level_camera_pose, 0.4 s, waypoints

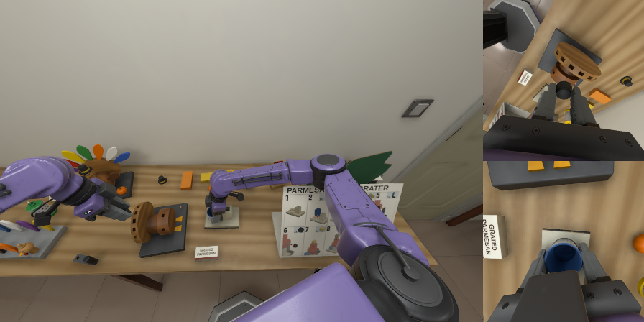R -119 652 331, -25 97 -7, -28 0 96, 56. L -358 455 237, 22 97 13, -51 0 86, 27. Base. Camera 1546, 0 71 71, 100 0 0
R470663333475597493472500596056 L411614309522597513449500586027 B500500500

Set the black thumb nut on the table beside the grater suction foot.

R470663333475596493474500596072 L411614309522597513449500586023
